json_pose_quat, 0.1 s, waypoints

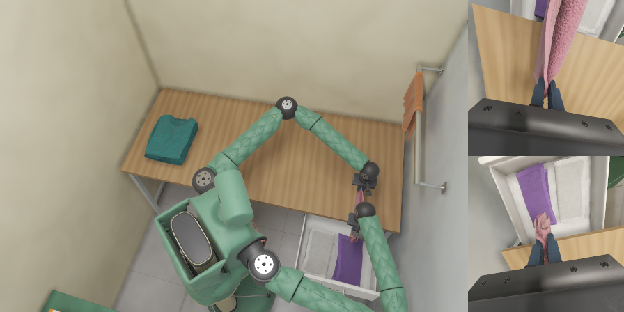R 596 -288 1002, -1 -1 -100, -67 74 -1, 9. L 763 -137 1002, 3 2 -100, -67 74 -1, 9. Base. Camera -107 -579 2698, 21 50 -84, 85 -52 -10
{"right": {"position": [0.596, -0.288, 1.002], "rotation": [0.005, 0.359, -0.933, 0.005], "gripper": 0.009}, "left": {"position": [0.763, -0.137, 1.002], "rotation": [0.017, -0.359, 0.933, 0.004], "gripper": 0.009}, "base": [0.000, 0.000, 0.000]}

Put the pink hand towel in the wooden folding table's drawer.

{"right": {"position": [0.570, -0.350, 0.992], "rotation": [-0.007, 0.358, -0.934, 0.017], "gripper": 0.005}, "left": {"position": [0.738, -0.198, 0.993], "rotation": [0.009, -0.358, 0.934, -0.018], "gripper": 0.005}}
